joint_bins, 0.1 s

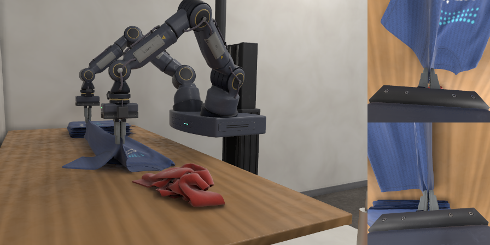R joints 14 44 0 83 -26 50 -87, 534 -327 903, 0 0 -100, 100 -1 0, 3. L joints 16 46 9 84 -34 52 -79, 540 296 903, 0 0 -100, -100 1 0, 4. Torso joints 569. Base. Camera 809 1300 1086, -44 -89 -12, -90 45 1

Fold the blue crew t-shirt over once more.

128 119 128 136 128 128 128 1 129 119 129 136 129 128 128 4 128 128 128 128
